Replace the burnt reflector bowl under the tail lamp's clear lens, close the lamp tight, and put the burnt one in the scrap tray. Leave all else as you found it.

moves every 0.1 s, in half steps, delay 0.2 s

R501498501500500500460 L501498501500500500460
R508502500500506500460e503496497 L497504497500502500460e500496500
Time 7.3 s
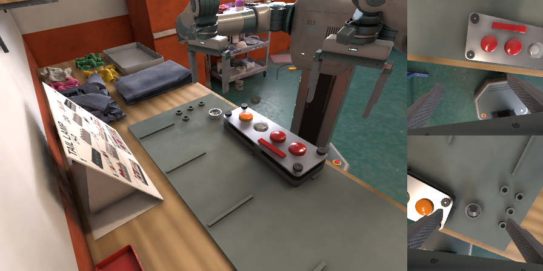C539 R500597443500600500421500562128e479565517 L586588386500600500421500562128e661557373

R518506500500516500460e500486503 L488512489500504500460e499488501
R534514499500534500460e500468506 L476524479500510500460e497478503
R548518500500552500460e500450508 L462534467500516500460e488474505
R565524498500572500500e504430504 L447542453499522501481e480466507
R582526496499592499500e510412499 L433546437499528501500e460466512
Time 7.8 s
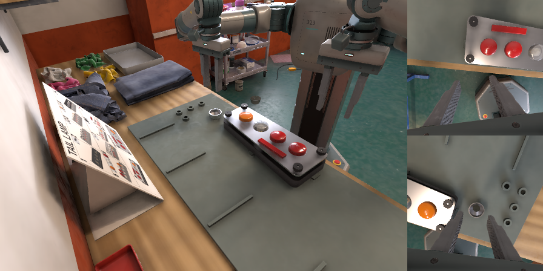C539 R505599442500600500433500574040e479560517 L582592382501600500425500566048e661553374

R592528495499606499500e518408490 L423548426499532501500e444482513
R596528497499614499500e520430477 L421550423499534501500e428504516
R589528498499606499500e520460469 L424550431497534503500
R578526497499594499500 L435548440497530503500
R560522498499572499500 L450540456497522503500
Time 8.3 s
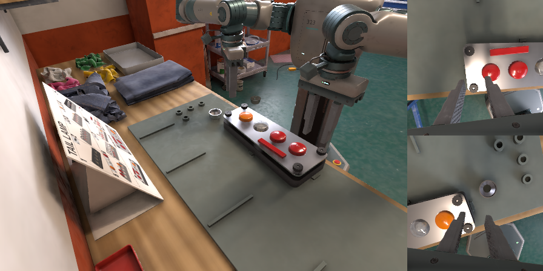C539 R523605441499600500501500600040e482544515 L567602367501600501441500581040e650550376

R544518498499552499500 L465530470499516501500
R528512502499532499500 L480520483499510501500
R517506501499518499500 L489510491
hold
hold
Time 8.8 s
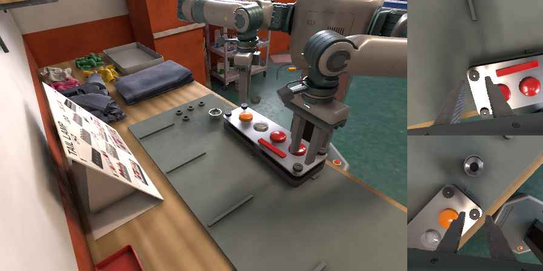C539 R532609441500600500538500593040e484543511 L559609360500600501451500587040e642554378

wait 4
R503496503 L503496503
hold
hold
hold
R501500501 L501500504
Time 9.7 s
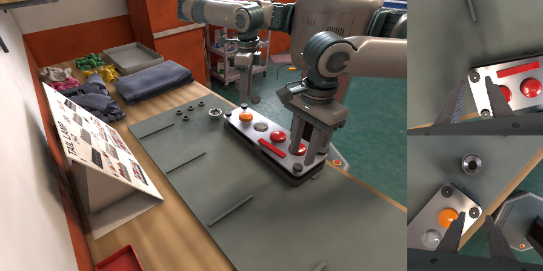C539 R532609441500600499539501592040e484543511 L559609360500600500451500587040e642554378

R500510500 L500510503
R499522499500502500500 L500522503
R497536500500504500500 L500536500
R497544500500506500500 L500544500500498500500
R500542500500506500500 L501542501
R501532501 L501532501
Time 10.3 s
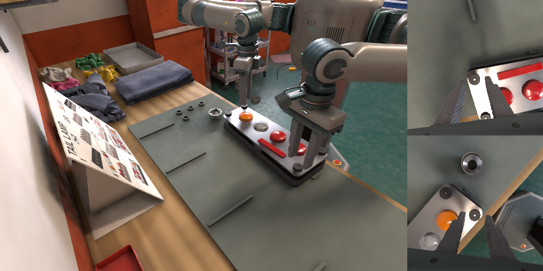C539 R532614441500600500541500591040e483546511 L559614360500600500451500587040e642557377

R501520501 L501520501
hold
R503504503
L501500501
hold
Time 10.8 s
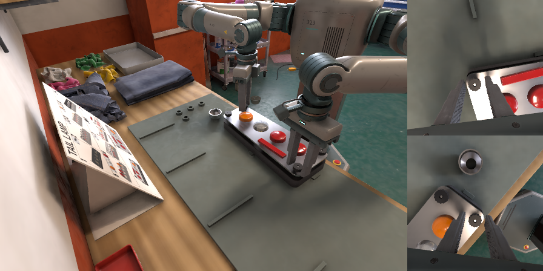C539 R532619440500600500542500591040e483549510 L559619360500600500450500587040e642559377

R501498501
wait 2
R501498501500484500460 L501498501500482500460
R500498500500462500500 L501498501500460500500
R500498500500424500500e500506497 L501498501500422500500
R501498501501392501500 L500498503500392500500
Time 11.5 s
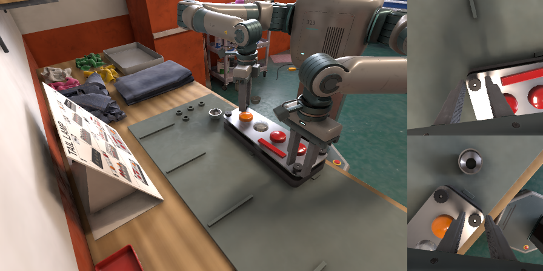C539 R532619440500600500538500593025e483549510 L559619360500600500446500584025e642559377

R501498501501370501500 L500498503500370500500
R501498501500360500500 L500498503500360500500
R501498501500356500500e499518496 L501498501500356500500
R501498501500356500500 L501498501500356500500
R501498501500356500500 L503498503500356500500
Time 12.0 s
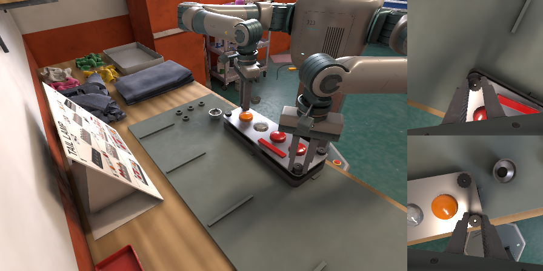C539 R532619440500600500456500590024e483552510 L559619360500600500401500516024e642559377

R501498501500356500500e499514499 L503498503500356500500
R501498501500356500500 L503498503500356500500
R501498501500356500500 L503498503500356500500
R501498501500356500500 L503498503500356500500
R501498501500356500500e500512494 L503498503500356500500e494494503
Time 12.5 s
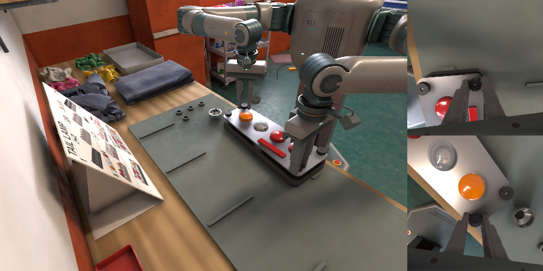C539 R532619440500600500400500505024e482554509 L559619360500600500438500421024e642559377

R501498501500356500500 L503498503500356500500
R501498501500356500500 L503498503500356500500
R500498500500354500500 L503498503500356500500
R500498500500354500500e500512497 L503498503500356500500
R500498500500356500500 L503498503500356500500
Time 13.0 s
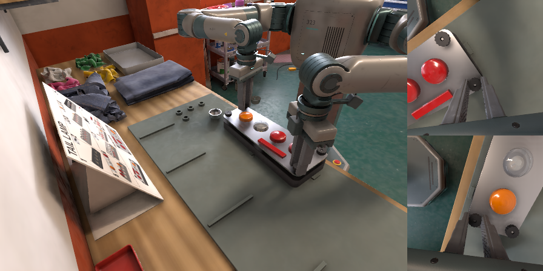C539 R532619440500600500447500415024e482557509 L559619360500600500539500408024e643558377

R500498500500356500500 L501498504500354500500
R500498500500356500500 L501498504500354500500
R500498500500356500500e500510497 L501498504500356500500
R501498501500356500500 L501498504501356501500
R501498501500356500500 L501498504501356501500
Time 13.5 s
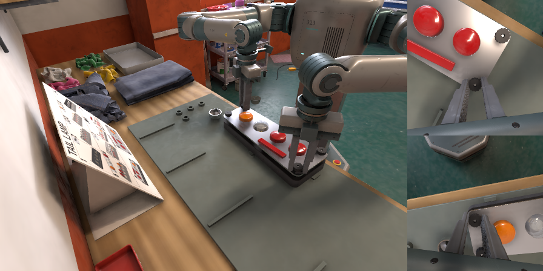C539 R532619440500600500549500413024e482560509 L559619360500600500600500491024e642558377

R501498501500356500500 L501498504501356501500
R501498501500362500500e502508496 L501498504500362500500
R501498501500372500500 L501498504500372500500
R501498501500402500500 L501498504500402500500
R501498501500434500500 L501498504499434501500
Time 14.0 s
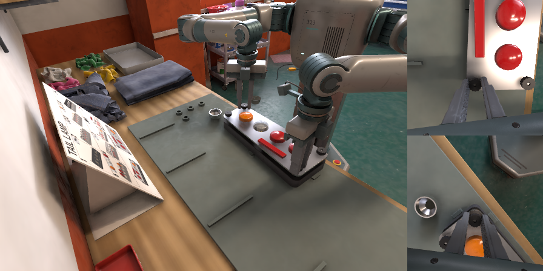C539 R532619440500600500600500499024e482561508 L559619360500600500558500582024e642557377

R501498501500466500500 L501498504499466501500
hold
hold
L501498504500500500500
hold
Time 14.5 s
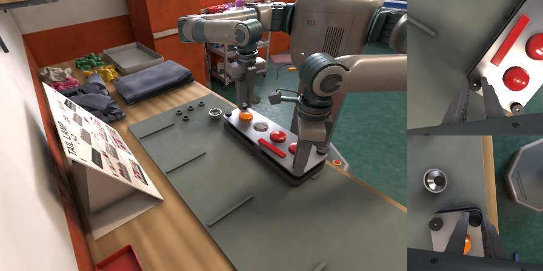C539 R532619440500600500593500537024e482562508 L559619360500600500522500597024e643557377

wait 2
R500498500500516500514 L501498504500518500515
R500498500500538500512 L501498504500540500512
R501498501500576500500 L500498503500578500500e494500503
R501498501500608500500 L501496501500610500500
R501498501500630500500e501488499 L501496501500632500500
